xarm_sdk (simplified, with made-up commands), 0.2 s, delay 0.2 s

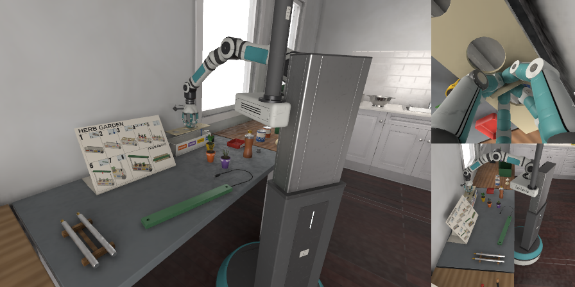R 696 273 151, 0 0 -100, 51 -86 0, 7, tips 0 -5 145, 13 -6 140, 7 12 145, -7 12 145, -12 -6 141. Base. Camera -663 626 547, 87 -35 -35, -36 -93 4
arm.set_servo_cartesian([696.0, 273.4, 150.7, -179.8, 0.1, 30.7])
arm.set_gripper_position(37)
arm.move_thumb(0.0, -5.5, 145.0)
arm.move_index(12.7, -6.4, 140.3)
arm.move_middle(7.1, 12.4, 145.3)
arm.move_ring(-7.3, 12.5, 145.3)
arm.move_little(-12.0, -6.2, 140.8)
base.move(0.0, 0.0, 0.0)

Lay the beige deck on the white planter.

arm.set_servo_cartesian([696.0, 274.1, 140.3, -179.9, -0.2, 30.9])
arm.set_gripper_position(175)
arm.move_thumb(-1.0, 23.5, 120.0)
arm.move_index(14.7, 7.6, 139.3)
arm.move_middle(-7.0, -23.6, 110.3)
arm.move_ring(4.8, -24.4, 111.3)
arm.move_little(-11.0, 12.8, 136.8)
base.move(0.0, 0.1, 0.0)
